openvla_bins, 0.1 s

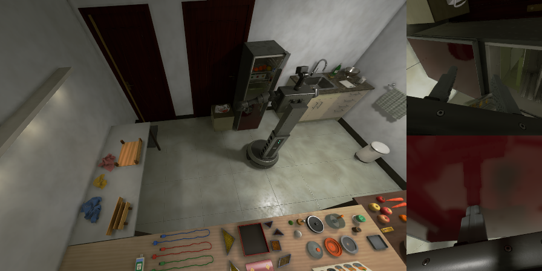R 1093 -565 2294, -75 3 66, 44 -72 54, 0. L 684 -456 2235, 9 -30 95, 29 -90 -31, 55. Base. Camera 1702, -3 -61 -79

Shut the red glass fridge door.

115 123 132 128 131 132 0 128 128 128 128 128 128 127 128 128 128
